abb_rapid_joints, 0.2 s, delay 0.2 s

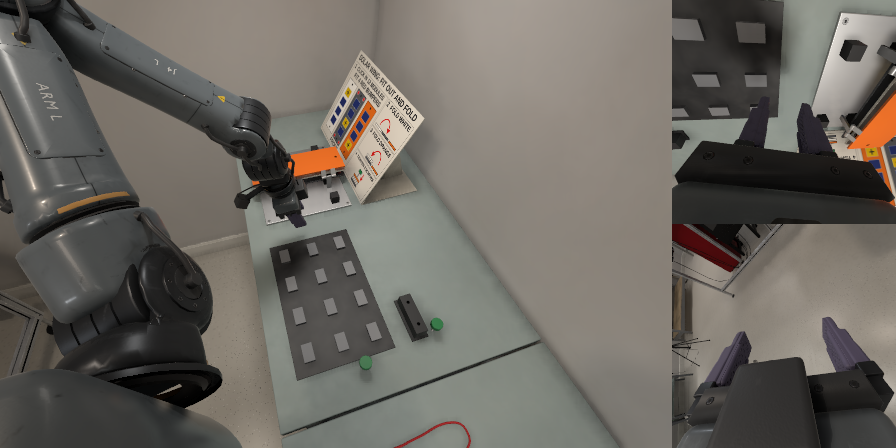R joints -55 56 -92 135 -72 -93 13, -416 -257 949, -78 -20 -59, 15 86 -49, 94. L joints 22 132 -60 134 -32 -1 100, 247 551 898, 23 12 -97, 13 98 15, 37. Torso joints 335. Base. Head 72 52. Camera 184 72 1462, 20 59 -78, 95 -32 0
T_ROB_R: MoveAbsJ [-54.7,56.0,-92.1,135.4,-72.3,-93.3,12.7], vmax, fine, tool0;
T_ROB_R: g_MoveTo 94.0;
T_ROB_L: MoveAbsJ [22.1,131.9,-59.9,133.6,-32.1,-1.1,100.3], vmax, fine, tool0;
T_ROB_L: g_MoveTo 36.9;
Set_torso [335.0];
Set_base [0.0,0.0,0.0];
Set_head [71.5,51.7];

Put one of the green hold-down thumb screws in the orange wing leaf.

T_ROB_R: MoveAbsJ [-54.7,56.0,-92.0,135.4,-72.1,-93.3,12.6], vmax, fine, tool0;
T_ROB_L: MoveAbsJ [4.3,122.0,-29.5,134.1,-48.4,1.9,90.8], vmax, fine, tool0;
Set_base [-0.1,0.0,0.0];
